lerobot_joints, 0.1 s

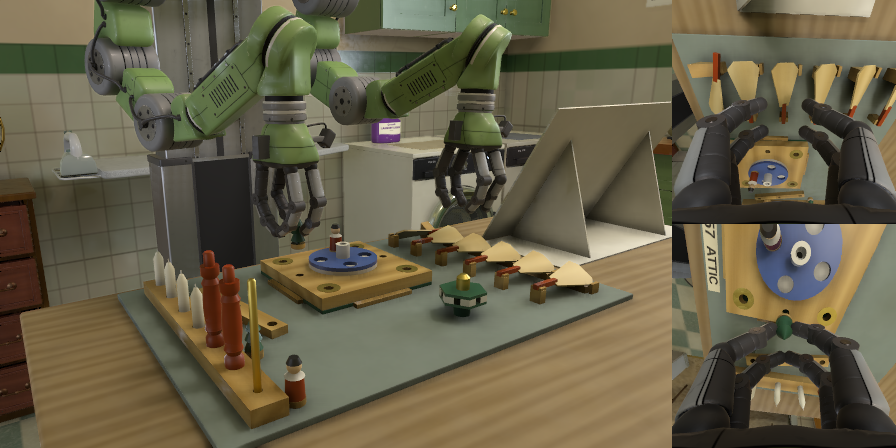R joints -16 -19 64 73 105 164 108, 443 -95 109, 0 -1 -100, 97 23 0, 13, tips 18 -14 146, 18 15 146, -18 6 143, -18 -5 143. L joints 7 -18 73 59 67 -151 -122, 478 227 111, 0 -7 -100, 100 0 0, 38, tips 18 27 147, 18 -27 147, -18 -27 147, -18 27 147. Torso joints 766. Base. Camera 1112 -437 309, -82 52 -25, 54 84 -1
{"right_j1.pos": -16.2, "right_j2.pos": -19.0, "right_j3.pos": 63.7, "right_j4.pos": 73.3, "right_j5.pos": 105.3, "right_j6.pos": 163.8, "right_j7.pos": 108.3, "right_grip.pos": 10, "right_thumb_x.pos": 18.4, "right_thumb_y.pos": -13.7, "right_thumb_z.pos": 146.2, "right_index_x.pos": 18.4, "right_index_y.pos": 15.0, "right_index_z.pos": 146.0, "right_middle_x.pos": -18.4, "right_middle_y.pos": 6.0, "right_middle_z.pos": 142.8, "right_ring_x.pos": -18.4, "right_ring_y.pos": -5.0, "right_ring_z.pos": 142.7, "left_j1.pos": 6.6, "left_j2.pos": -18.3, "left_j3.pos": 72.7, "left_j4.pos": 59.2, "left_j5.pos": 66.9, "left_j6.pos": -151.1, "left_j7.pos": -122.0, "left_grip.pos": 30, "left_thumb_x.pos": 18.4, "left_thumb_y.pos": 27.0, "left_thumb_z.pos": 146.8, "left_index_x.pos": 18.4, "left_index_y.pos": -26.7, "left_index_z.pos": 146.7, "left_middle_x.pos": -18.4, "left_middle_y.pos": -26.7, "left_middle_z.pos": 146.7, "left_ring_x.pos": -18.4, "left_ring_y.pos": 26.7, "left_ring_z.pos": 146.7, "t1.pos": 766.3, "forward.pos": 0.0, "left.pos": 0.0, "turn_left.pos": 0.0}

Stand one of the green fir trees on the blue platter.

{"right_j1.pos": -21.2, "right_j2.pos": -14.9, "right_j3.pos": 56.8, "right_j4.pos": 76.0, "right_j5.pos": 106.6, "right_j6.pos": 163.2, "right_j7.pos": 113.0, "right_grip.pos": 0, "right_thumb_x.pos": 18.4, "right_thumb_y.pos": 1.3, "right_thumb_z.pos": 140.2, "right_index_x.pos": 18.4, "right_index_y.pos": -6.5, "right_index_z.pos": 136.5, "right_middle_x.pos": -18.4, "right_middle_y.pos": -4.7, "right_middle_z.pos": 137.5, "right_ring_x.pos": -18.4, "right_ring_y.pos": 5.5, "right_ring_z.pos": 137.3, "left_j1.pos": 6.6, "left_j2.pos": -18.4, "left_j3.pos": 72.7, "left_j4.pos": 59.3, "left_j5.pos": 67.0, "left_j6.pos": -151.1, "left_j7.pos": -122.0, "left_grip.pos": 30, "left_thumb_x.pos": 18.4, "left_thumb_y.pos": 27.2, "left_thumb_z.pos": 147.1, "left_index_x.pos": 18.4, "left_index_y.pos": -27.0, "left_index_z.pos": 146.8, "left_middle_x.pos": -18.4, "left_middle_y.pos": -27.0, "left_middle_z.pos": 146.8, "left_ring_x.pos": -18.4, "left_ring_y.pos": 27.0, "left_ring_z.pos": 146.8, "t1.pos": 766.2, "forward.pos": 0.0, "left.pos": 0.1, "turn_left.pos": 0.0}
